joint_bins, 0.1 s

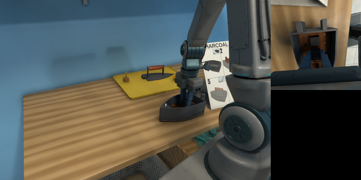R joints 7 13 -22 137 9 32 64, 353 -150 58, -1 0 -100, -98 18 1, 24. Torso joints 468. Base. Camera -49 436 467, 70 -55 -46, -62 -79 0

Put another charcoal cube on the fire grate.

128 129 128 128 129 127 127 0 128 128 128 128
